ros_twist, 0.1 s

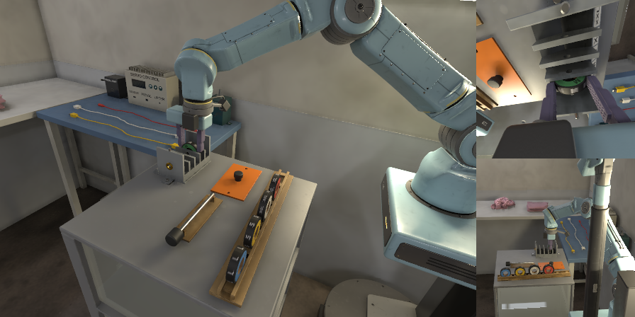R 655 239 59, 0 0 -100, 100 0 0, 44. Base. Camera 348 728 356, 33 -81 -49, -91 -41 8

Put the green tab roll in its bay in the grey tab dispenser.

twist: {linear: {x: -0.004, y: 0.003, z: 0.007}, angular: {x: 0.03, y: -0.07, z: 0.00}}
gripper: {position: 0.058}
cmd_vel: {linear: {x: 0.000, y: 0.000}, angular: {z: 0.00}}
